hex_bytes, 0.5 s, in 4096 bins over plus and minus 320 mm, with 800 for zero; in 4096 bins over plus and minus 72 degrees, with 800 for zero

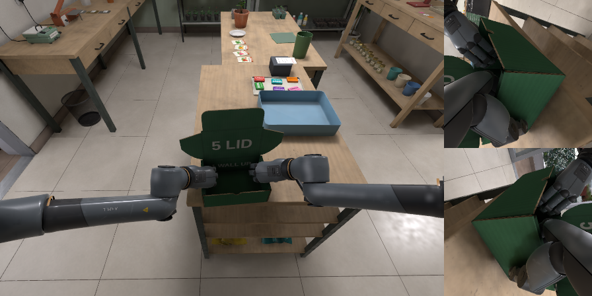R 147 618 416, 3 81 59, -100 7 -5, 5, tips 17 39 122, 25 61 124, 6 61 124, -14 61 121. L -66 618 395, -14 80 58, -99 -7 -14, 5, tips 17 -37 122, 25 -59 124, 6 -59 124, -14 -58 121. Base. Head 0 49. Camera 1437, 0 75 66, 100 0 0

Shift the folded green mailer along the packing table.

7AF7FE799800800800FFF8008008008008008008008008008008008007AA801792800800800FFF7FF7F87FD800800800800800800800800800800800800800800
